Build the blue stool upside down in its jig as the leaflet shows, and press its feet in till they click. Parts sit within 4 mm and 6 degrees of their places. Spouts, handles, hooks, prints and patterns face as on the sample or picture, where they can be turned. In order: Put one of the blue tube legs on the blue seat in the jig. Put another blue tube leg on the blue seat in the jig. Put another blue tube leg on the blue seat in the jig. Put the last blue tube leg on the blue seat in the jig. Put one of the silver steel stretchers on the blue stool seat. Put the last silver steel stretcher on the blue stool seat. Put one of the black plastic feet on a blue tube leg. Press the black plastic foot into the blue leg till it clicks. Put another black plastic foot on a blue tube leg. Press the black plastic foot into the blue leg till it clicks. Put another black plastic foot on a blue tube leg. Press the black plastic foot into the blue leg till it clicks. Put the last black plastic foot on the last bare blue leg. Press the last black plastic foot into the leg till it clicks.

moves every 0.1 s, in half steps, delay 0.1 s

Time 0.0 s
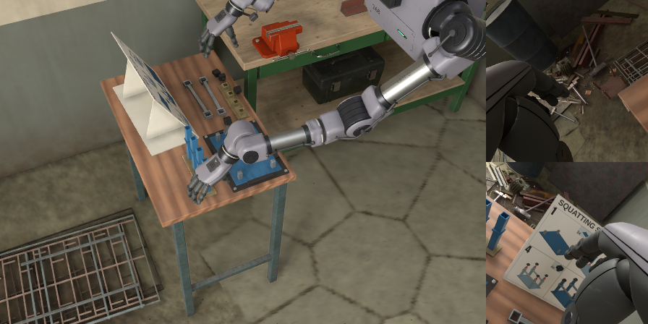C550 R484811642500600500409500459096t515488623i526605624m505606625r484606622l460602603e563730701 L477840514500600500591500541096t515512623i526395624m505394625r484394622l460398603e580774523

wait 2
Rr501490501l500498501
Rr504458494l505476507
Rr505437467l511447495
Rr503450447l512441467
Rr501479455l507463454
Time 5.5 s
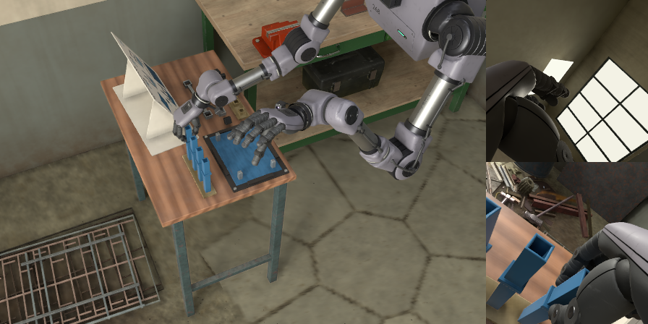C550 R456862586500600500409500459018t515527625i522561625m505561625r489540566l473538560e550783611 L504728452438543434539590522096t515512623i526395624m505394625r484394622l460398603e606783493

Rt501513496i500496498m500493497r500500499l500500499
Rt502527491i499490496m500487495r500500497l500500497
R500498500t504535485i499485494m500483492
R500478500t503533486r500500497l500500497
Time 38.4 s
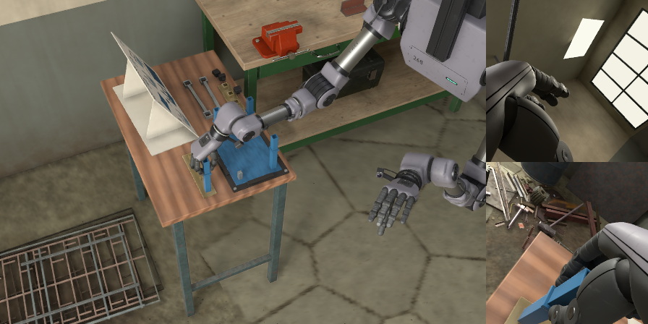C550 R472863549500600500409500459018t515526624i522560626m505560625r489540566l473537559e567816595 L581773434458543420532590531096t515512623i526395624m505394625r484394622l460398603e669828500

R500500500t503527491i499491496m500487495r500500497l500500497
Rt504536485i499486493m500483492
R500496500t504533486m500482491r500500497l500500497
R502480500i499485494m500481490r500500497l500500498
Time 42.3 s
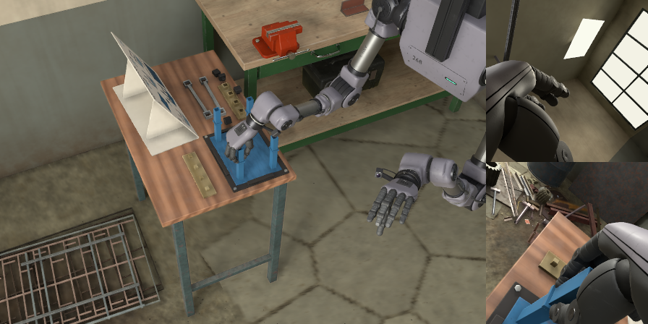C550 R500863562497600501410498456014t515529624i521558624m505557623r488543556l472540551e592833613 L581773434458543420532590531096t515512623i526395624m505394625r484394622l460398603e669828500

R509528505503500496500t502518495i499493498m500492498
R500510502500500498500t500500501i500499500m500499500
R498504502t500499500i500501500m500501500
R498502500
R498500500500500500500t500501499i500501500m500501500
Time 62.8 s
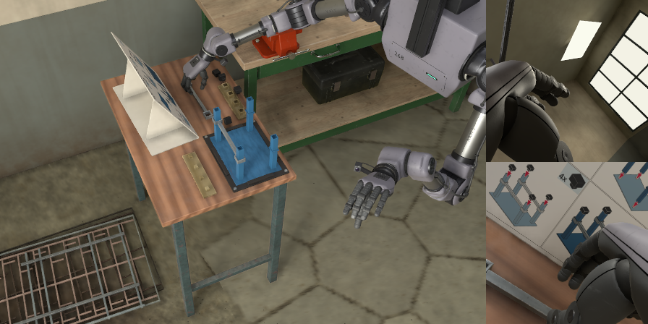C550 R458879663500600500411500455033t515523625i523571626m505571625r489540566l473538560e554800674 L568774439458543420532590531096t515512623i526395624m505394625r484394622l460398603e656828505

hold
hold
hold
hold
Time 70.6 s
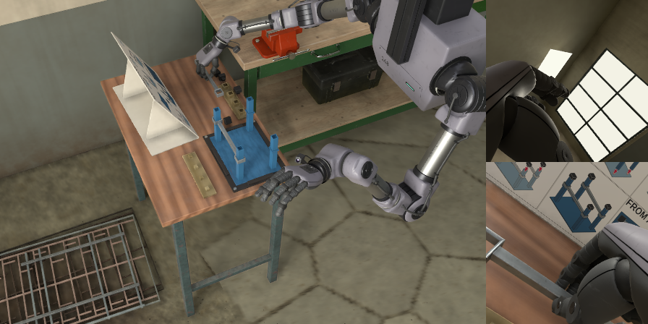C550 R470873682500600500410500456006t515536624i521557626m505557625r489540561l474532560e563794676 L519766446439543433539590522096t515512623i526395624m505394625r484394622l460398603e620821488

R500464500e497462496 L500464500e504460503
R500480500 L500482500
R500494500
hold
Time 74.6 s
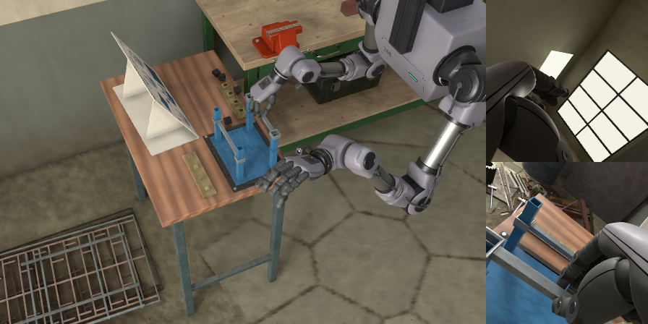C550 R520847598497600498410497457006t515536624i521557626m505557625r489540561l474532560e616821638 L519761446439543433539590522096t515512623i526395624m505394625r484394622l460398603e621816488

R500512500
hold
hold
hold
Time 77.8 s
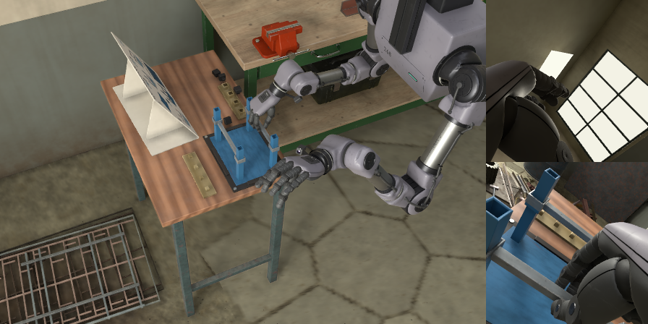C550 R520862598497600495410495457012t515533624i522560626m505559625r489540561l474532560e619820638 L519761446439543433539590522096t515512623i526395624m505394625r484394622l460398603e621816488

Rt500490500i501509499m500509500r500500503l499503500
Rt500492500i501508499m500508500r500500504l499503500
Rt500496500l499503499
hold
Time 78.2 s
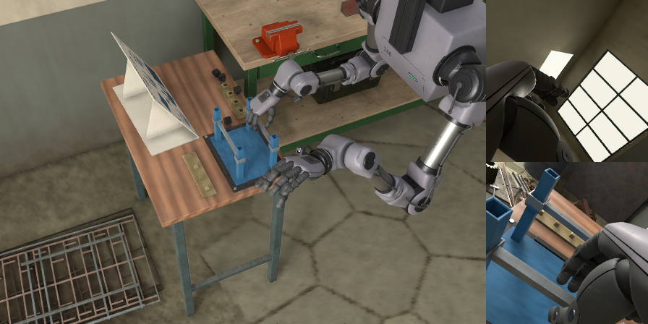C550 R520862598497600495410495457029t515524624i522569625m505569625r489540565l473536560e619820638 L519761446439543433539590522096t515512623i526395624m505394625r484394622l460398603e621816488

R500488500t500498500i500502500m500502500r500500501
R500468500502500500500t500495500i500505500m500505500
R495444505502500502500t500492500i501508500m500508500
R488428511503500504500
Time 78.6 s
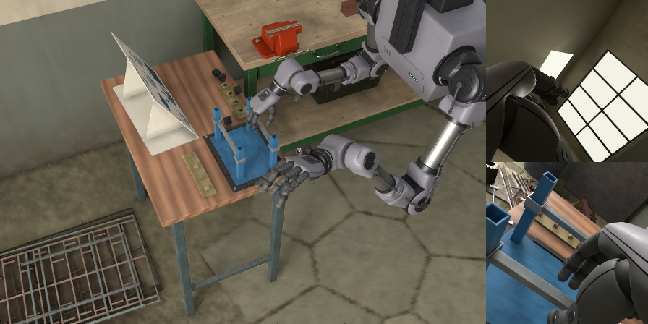C550 R520858598496600496410495457037t515521624i523573625m505573625r489540566l473537559e619820639 L519761446439543433539590522096t515512623i526395624m505394625r484394622l460398603e621816488

R479426521505500505500m500504500
R469436532505500505500
R460448545505500505500
R448462558507500505500
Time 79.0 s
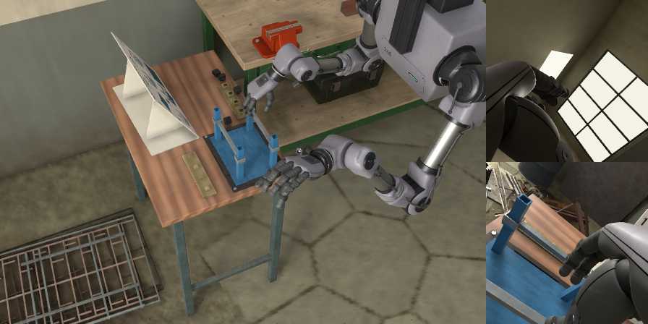C550 R515843604492600499410493457047t515516624i523578625m505578625r489540566l473537559e609817653 L519761446439543433539590522096t515512623i526395624m505394625r484394622l460398603e621816488

R439476566507500507500
R432488572507500509500
R436500570507502507500
R441512563507502507500
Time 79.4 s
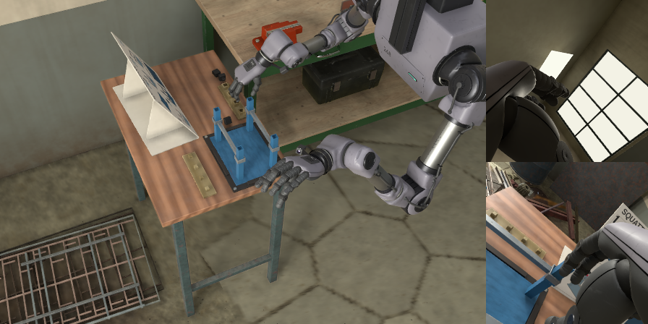C550 R502839618488599505410491457047t515516624i523578625m505578625r489540566l473537559e593800677 L519761446439543433539590522096t515512623i526395624m505394625r484394622l460398603e621816488

R453528552505500507500
R462544543505500507500
R471556534507500507500
R479568521507500507500
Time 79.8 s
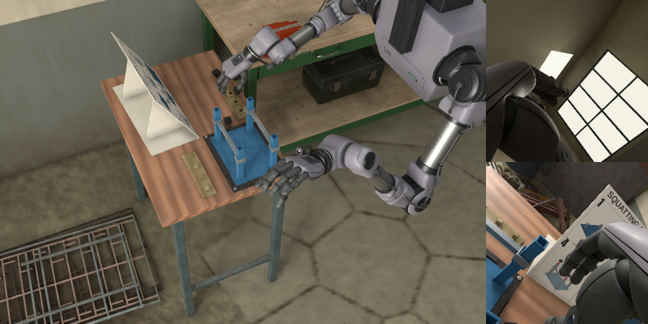C550 R492846629484598509411489457047t515516624i523578625m505578625r489540566l473537559e591799678 L519761446439543433539590522096t515512623i526395624m505394625r484394622l460398603e621816488

R486580512507500507500
R495584505505502507500
R500582502505502507500
R502580500505500507500
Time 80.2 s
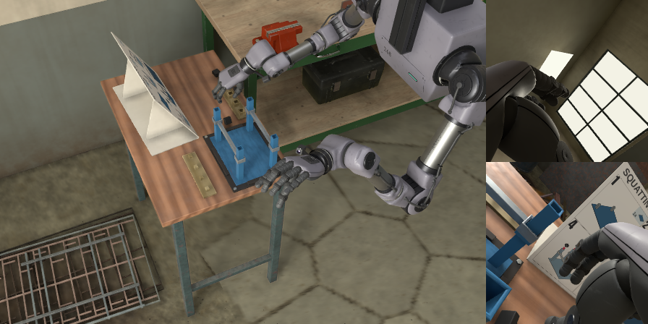C550 R489862631479597513411487457047t515516624i523578625m505578625r489540566l473537559e596810665 L519761446439543433539590522096t515512623i526395624m505394625r484394622l460398603e621816488

R502576498
R502562498502500502500
R500540500
R500520500
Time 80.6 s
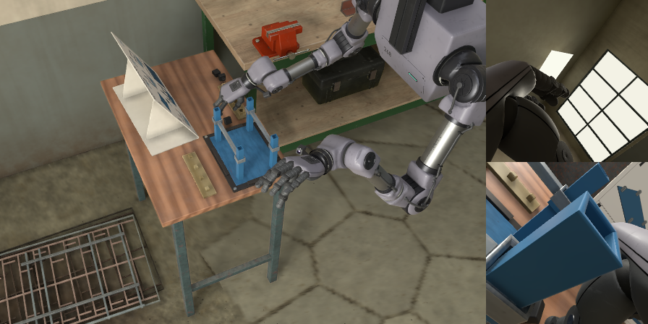C550 R489877631477596515411485456047t515516624i523578625m505578625r489540566l473537559e598816656 L519761446439543433539590522096t515512623i526395624m505394625r484394622l460398603e621816488

hold
hold
hold
R500532502502494500500t500504500i500497500m500497500
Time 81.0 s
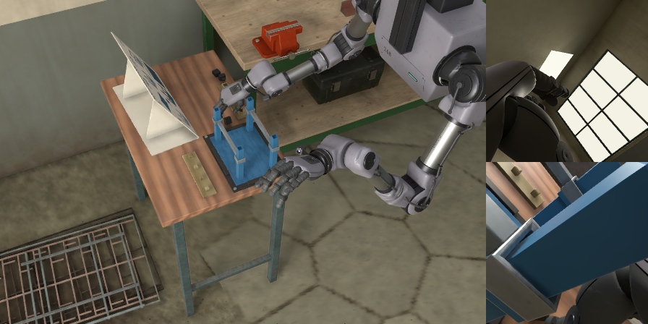C550 R489878631476596515412485456047t515516624i523578625m505578625r489540566l473537559e598816656 L519761446439543433539590522096t515512623i526395624m505394625r484394622l460398603e621816488

R499560504502490500500t500507500i499494500m500493500
R500554500t500510500i499491500m500490500
R500528500t500511500i499490500m500489500
R500510500t500510500i499489500m500489500
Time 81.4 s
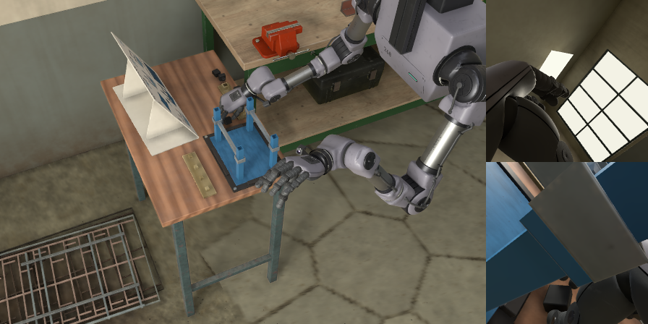C550 R489888631476596515413486452028t515526624i522569625m505568626r489540566l473537559e596818651 L519761446439543433539590522096t515512623i526395624m505394625r484394622l460398603e621816488

Rt500508500i500495500m500494500
Rt501504499i500498499m500497498
Rt502517494i499493497m500492495r500500498l500501498
Rt503529488i499486495m500486493r500500497l500500497
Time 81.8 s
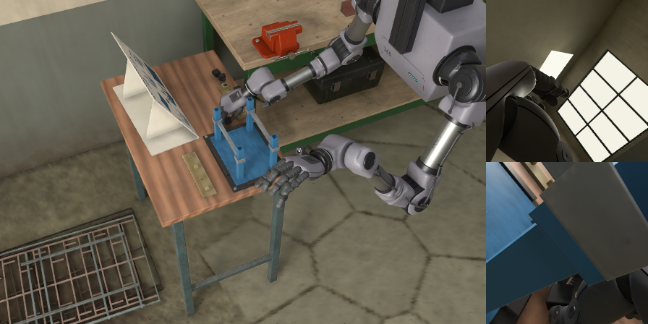C550 R489888631476596515413486452023t515528624i522566625m505566625r489540566l473537559e596818651 L519761446439543433539590522096t515512623i526395624m505394625r484394622l460398603e621816488

Rt504532487i499485495m500484493r500500497
Ri499484495m500483493r500500497l500500498
Rr500500497l500500498
R500498500r500500497l500500498
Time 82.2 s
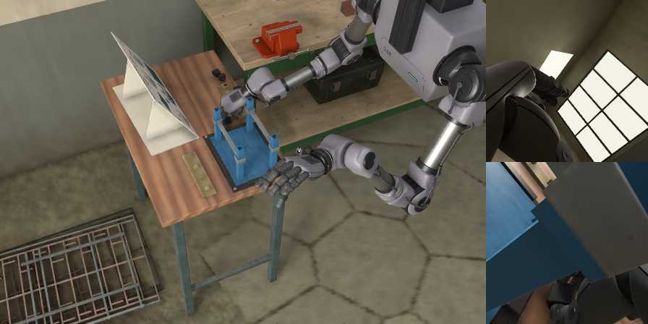C550 R489888632476596515413486452021t515529624i522565625m505565625r489540561l473537555e596818651 L519761446439543433539590522096t515512623i526395624m505394625r484394622l460398603e621816488

R500482500t504531487r500500497l500500498
R500458500498500500500
R498432500492500497500r500501497l500501498
R498418500485500494500
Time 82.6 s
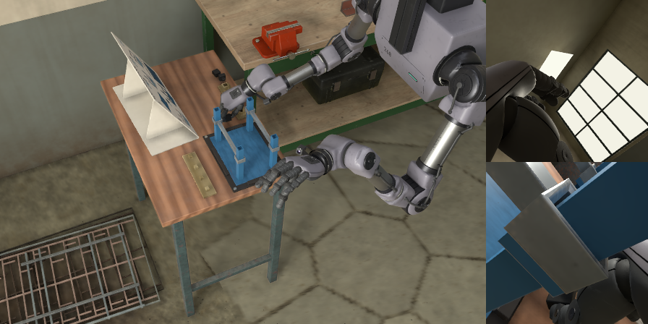C550 R489880631477596513413485453021t515529624i522565625m505565625r488540558l473538553e597815656 L519761446439543433539590522096t515512623i526395624m505394625r484394622l460398603e621816488

R499410496479500489500
R499414490475500489500r500501499l500501499
R501418478473502488500
R504426470476502487500
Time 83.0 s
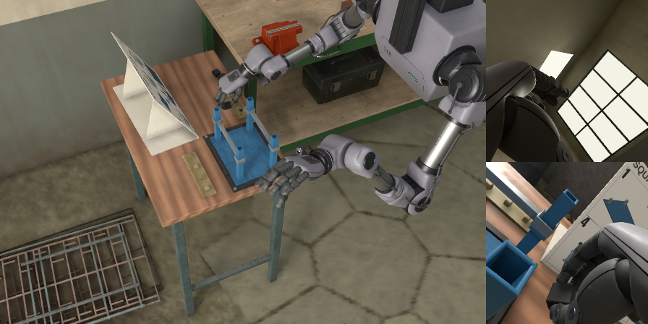C550 R490860627485599494411484456021t515529624i522565625m505565625r488542556l472539552e593805671 L519761446439543433539590522096t515512623i526395624m505394625r484394622l460398603e621816488

R505434460476500487500
R506440456477500489500r500501500l500501499
R507448448477502489500
R508456439475502489500
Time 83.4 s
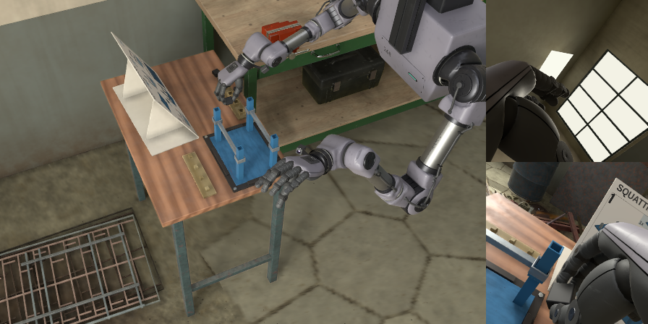C550 R491849619492598480410485459021t515529624i522565625m505565625r488543556l472540551e588799678 L519761446439543433539590522096t515512623i526395624m505394625r484394622l460398603e621816488

R510464429473500488500
R510472423474500486500
R511478415472502486500
R512484409470502486500
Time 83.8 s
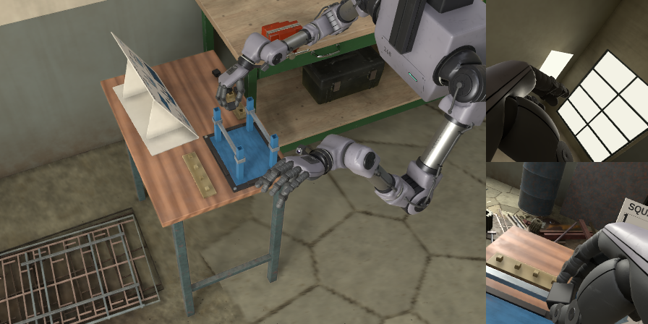C550 R494842602501592462408486463021t515529624i522565625m505565625r488543556l472540551e587805670 L519761446439543433539590522096t515512623i526395624m505394625r484394622l460398603e621816488

R515488403468502486500
R513490401468502486500
R513492401470502486500
R513494401470500486500
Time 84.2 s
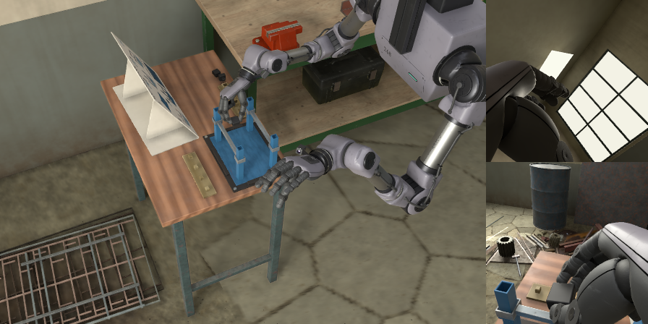C550 R497840580510580441406488467021t515529624i522565625m505565625r488543556l472540551e589817651 L519761446439543433539590522096t515512623i526395624m505394625r484394622l460398603e621816488

R513494415479500489500
R512496429487500494500
R506508452
R503518474
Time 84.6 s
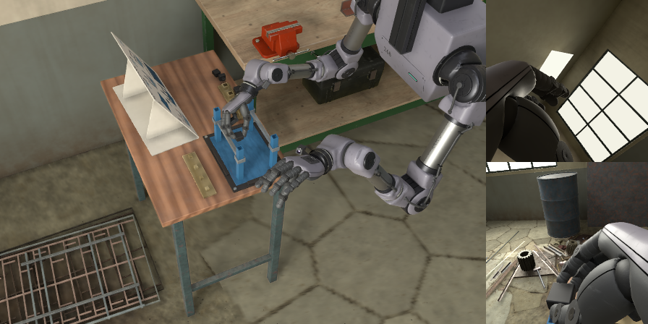C550 R500839564514573433406489469021t515529624i522565625m505565625r488543556l472540551e591823634 L519761446439543433539590522096t515512623i526395624m505394625r484394622l460398603e621816488

R501514490
hold
hold
hold
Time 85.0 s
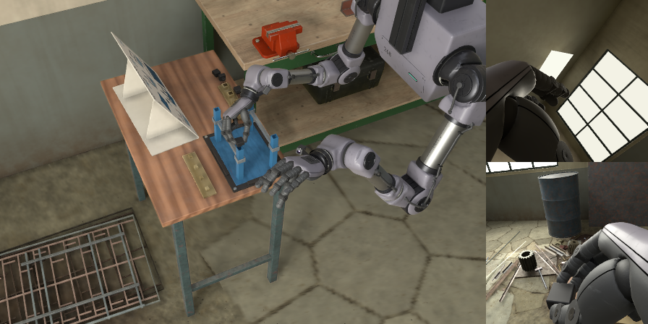C550 R500841563514573433406489469021t515529624i522565625m505565625r488543556l472540551e592823632 L519761446439543433539590522096t515512623i526395624m505394625r484394622l460398603e621816488

hold
hold
R502500502
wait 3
R500508500496496497500
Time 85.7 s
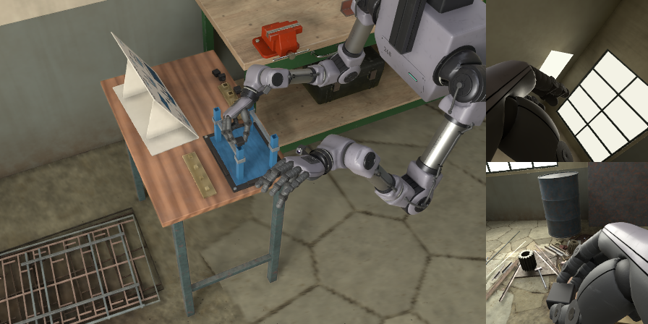C550 R500841563514573433406489469021t515529624i522565625m505565625r488543556l472540551e592823632 L519761446439543433539590522096t515512623i526395624m505394625r484394622l460398603e621816488

R500514502495492495500
R500514502496494497500
R500512502
R502514500
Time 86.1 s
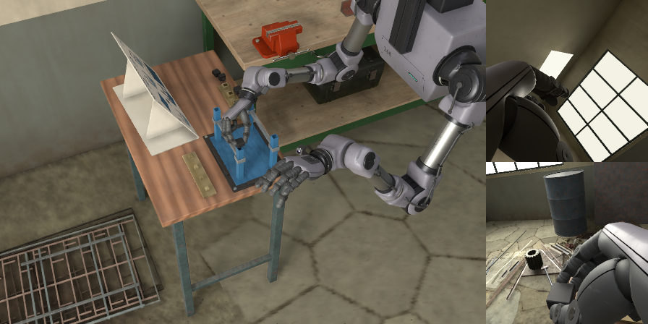C550 R500843563518571432407490465021t515529624i522565625m505565625r488543556l472540551e590822635 L519761446439543433539590522096t515512623i526395624m505394625r484394622l460398603e621816488

R502516500
R500512500
hold
Rm500484494
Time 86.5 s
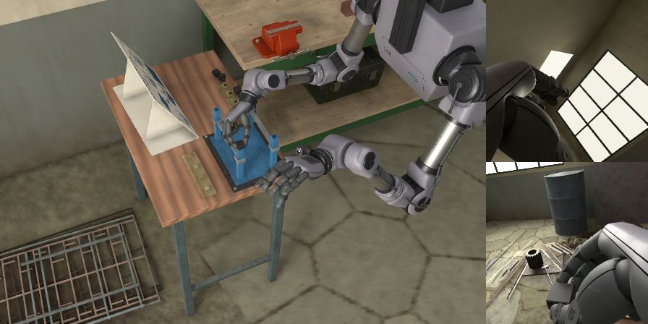C550 R501846563518571432407490465021t515529624i522565625m505565625r488543556l472540551e591823634 L519761446439543433539590522096t515512623i526395624m505394625r484394622l460398603e621816488

hold
R500500500
R500508500
R500518500
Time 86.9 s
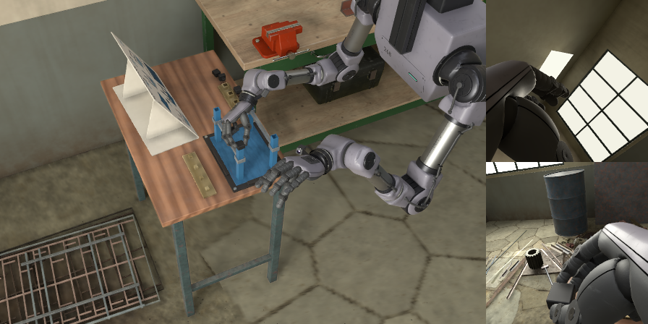C550 R501846564518571432407490465021t515529624i522565625m505565625r488543556l472540551e591823634 L519761446439543433539590522096t515512623i526395624m505394625r484394622l460398603e621816488

R504528503502500498500
R507534505503500496500
R511544506505500495500
R516548504
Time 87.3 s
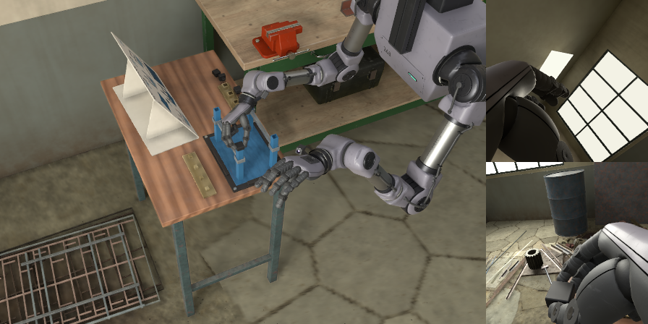C550 R500849564518570431407490465020t519530623i522566625m505565625r488543556l472540551e591822634 L519761446439543433539590522096t515512623i526395624m505394625r484394622l460398603e621816488

R514536502505500495500
R512532502505500495500
hold
R512530502
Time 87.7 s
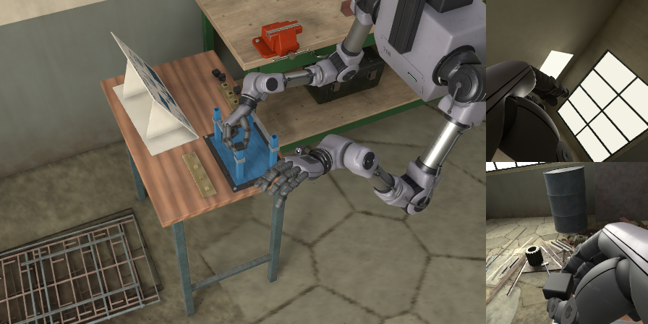C550 R501851564519571432407491465018t521533622i522568625m505564625r488543556l472540551e591823634 L519761446439543433539590522096t515512623i526395624m505394625r484394622l460398603e621816488

R512528502t499521493i499485496m500488495
R502502500500500500500t501504499i500499500m500496499
R498492500t502497501i500504501m500500501
R498486500t502497500m500501500
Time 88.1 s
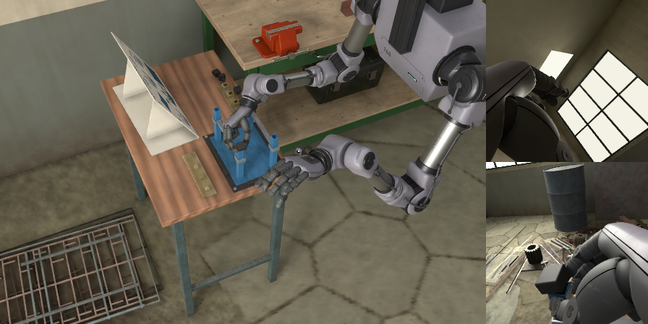C550 R501852564519571432407491465016t519534622i522565625m505564626r488543556l472540551e591823634 L519761446439543433539590522096t515512623i526395624m505394625r484394622l460398603e621816488

R496486499500500502500t502497500i500504500
Ri500503500m500501499
Rt500497500i500504500m500503500
Rt498492501i501506500m500508500r500499503l500499502
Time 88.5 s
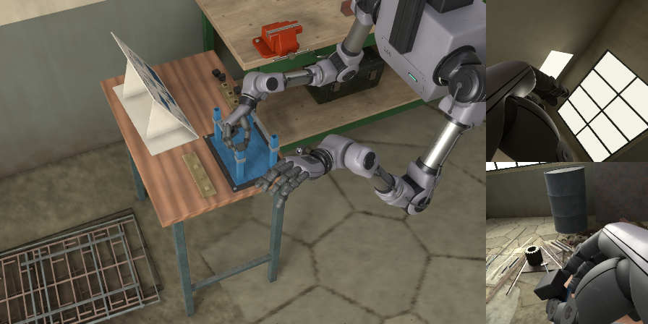C550 R501850564518571432407491465022t521531623i523570626m505566625r488543556l472540551e591823634 L519761446439543433539590522096t515512623i526395624m505394625r484394622l460398603e621816488

Rt496489501i501508500m500510500r500498506l500499504
Rt496490501i500505500r500497507l500499505
Rt497494501i500501500r500499505l500499505
R500500498t497499501i500498500m500499500r500500505l500499505
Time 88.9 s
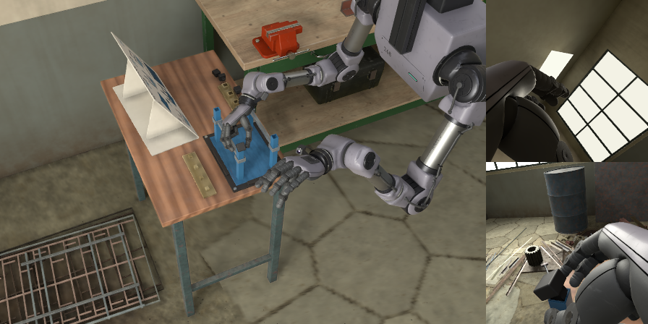C550 R501850564518571432407491465042t517520624i523577626m505576625r489540563l473539555e591823634 L519761446439543433539590522096t515512623i526395624m505394625r484394622l460398603e621816488

R501496494512500500500t498502501i500499500m500499500r500500503
R501490490526498501500t499508499i500497499m500497499r500500501l500500501
R502486486536496503500t500501500i500498500m500499500l500500501
R502486486538496503500t500498500
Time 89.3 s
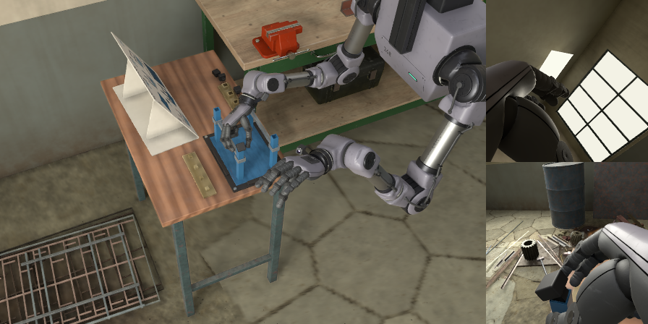C550 R501849563518579442407494463036t515523624i523575625m505574625r489540566l473538559e591824626 L519761446439543433539590522096t515512623i526395624m505394625r484394622l460398603e621816488

R502486486538498503500
R502488486538498505500r500500501
R502488486538496503500
R502488486538496503500
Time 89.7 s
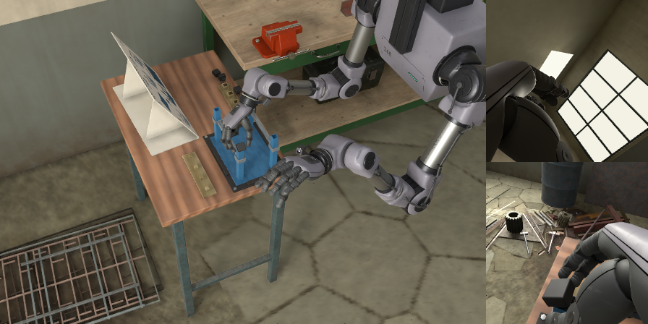C550 R501847561517592466408502461039t515520624i523574626m505574625r489540566l473538560e590824607 L519761446439543433539590522096t515512623i526395624m505394625r484394622l460398603e621816488

R501492490526496501500
hold
hold
R500500500
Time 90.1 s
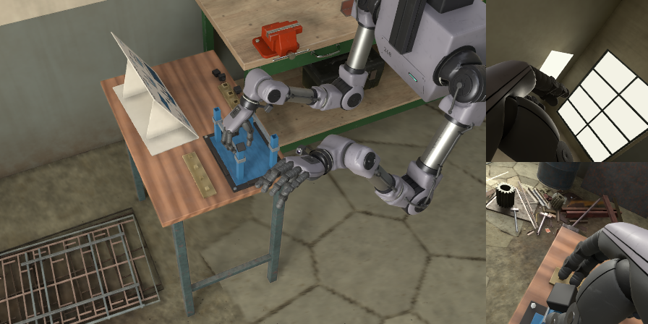C550 R502846561517597480409507460039t515520624i523574626m505574625r489540566l473538560e590822599 L519761446439543433539590522096t515512623i526395624m505394625r484394622l460398603e621816488

hold
hold
Rt500503500i500496500m500497500
R498502498t500507500i499493500m500494500
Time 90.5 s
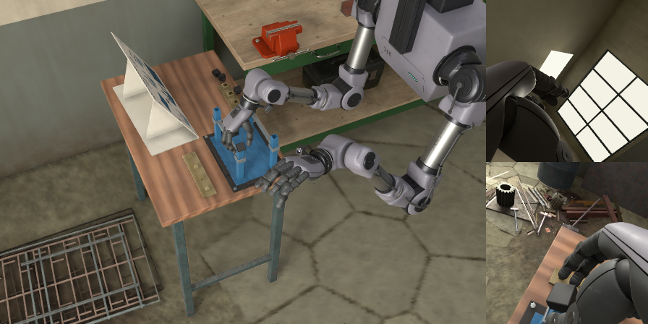C550 R502846560517597480409507460038t515520624i523573626m505573625r489540566l473538560e590822599 L519761446439543433539590522096t515512623i526395624m505394625r484394622l460398603e621816488

Rt500510500i499490500m500491500
Rt500511500m500490500
Rt500501500i499494500m500495500
Rt501506498i500495499m500498499r500500499
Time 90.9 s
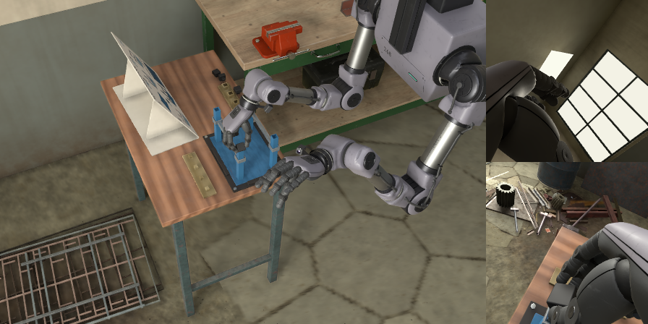C550 R501846560516597480409507460024t515526625i522566626m505565626r489540566l473538560e590822599 L519761446439543433539590522096t515512623i526395624m505394625r484394622l460398603e621816488

Rt502520493i499489496m500493496r500500497l500500498
Rt504532488i499485494m500487494
Rt504534486i499482493m500485493r500500497l500500497
Rr500500497
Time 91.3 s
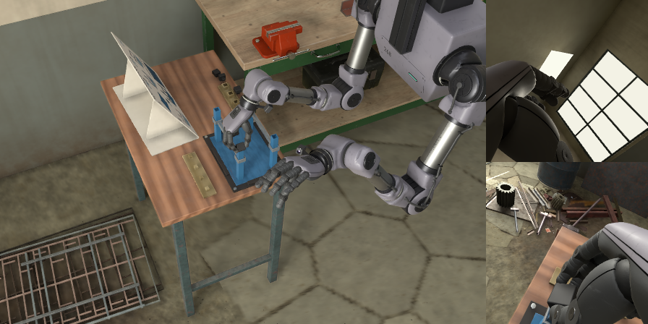C550 R501846560517597480409507460021t514529624i522565625m505564625r489540563l473538558e590822599 L519761446439543433539590522096t515512623i526395624m505394625r484394622l460398603e621816488

Rr500500497l500500498
Rr500500497l500500498
hold
Rm500484493r500501497l500500498
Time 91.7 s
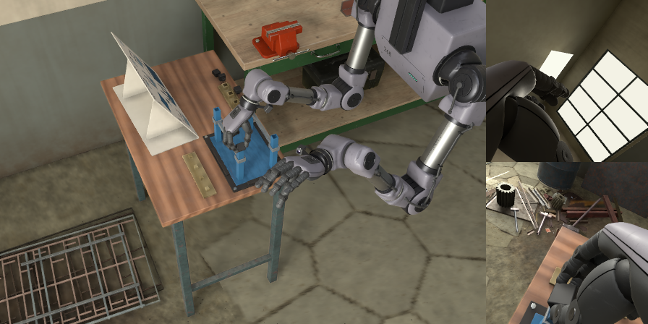C550 R501846560517597480409507460021t514529624i522565625m505565625r489540560l473538555e590822599 L519761446439543433539590522096t515512623i526395624m505394625r484394622l460398603e621816488

hold
Rr500501498l500501498
R500494500494500499500
R500490500486500496500r500501499l500501498
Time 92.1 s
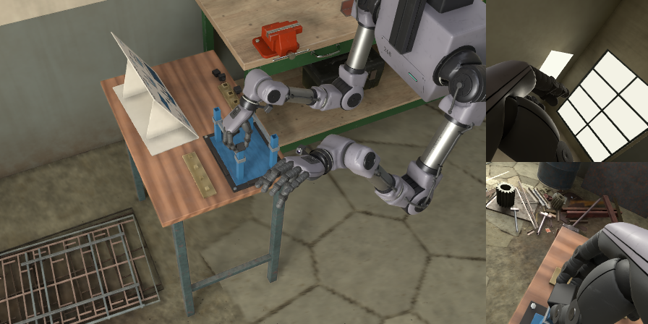C550 R501845560517596477409507460021t514529624i522565625m505565625r488542557l473539553e590822599 L519761446439543433539590522096t515512623i526395624m505394625r484394622l460398603e621816488

R497490506477500493500
R497492510467500492500
R496494514461500489500r500501499l500501499
R496496516461500489500
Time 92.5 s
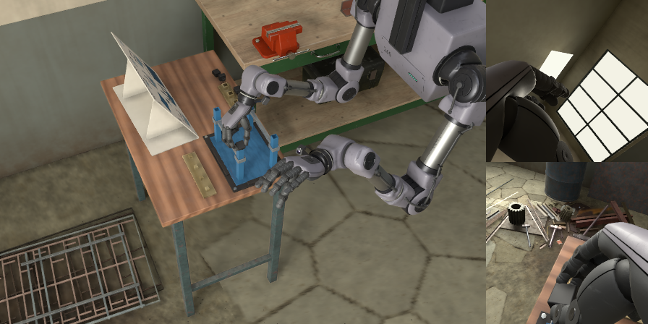C550 R501843561524587456409503458021t514529624i522565625m505565625r488543556l472540551e587824614 L519761446439543433539589522096t515512623i526395624m505394625r484394622l460398603e621816488

R496498514461500489500
R496500512465500491500
R499500510469500492500
R499502508477500493500
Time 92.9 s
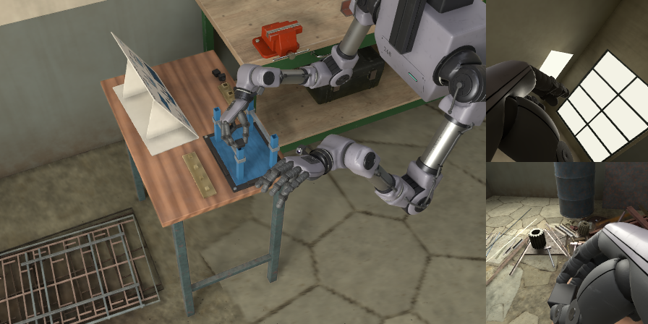C550 R501843562528574439409500458021t514529624i522565625m505565625r488543556l472540551e584822631 L519761446439543433539589522096t515512623i526395624m505394625r484394622l460398603e621816488

R497502506486500496500
hold
R500500500
hold
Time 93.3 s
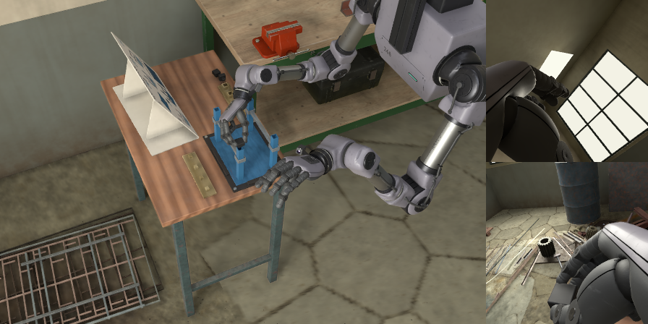C550 R500843563530570435409499458021t514529624i522565625m505565625r488543556l472540551e584821635 L519761446439543433539590522096t515512623i526395624m505394625r484394622l460398603e621816488

hold
Rt506533487i498481494
R500502498498500500500
R500508498
R500516498498498498500
